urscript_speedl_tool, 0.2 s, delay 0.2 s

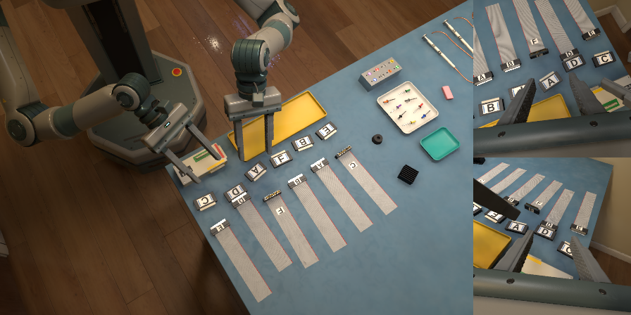R -83 914 347, 63 60 -49, -63 2 -78, 69. L 43 913 390, 6 86 -51, -96 -9 -27, 63. Camera 1016, 0 93 38, 100 0 0

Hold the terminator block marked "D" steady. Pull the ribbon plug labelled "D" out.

speedl(in_tool([-0.011, -0.059, 0.126, -0.45, 0.12, 0.30]), a=5) # right
rq_move(118) # right
speedl(in_tool([0.114, 0.117, 0.136, 0.36, -0.45, -0.40]), a=5) # left
rq_move(129) # left
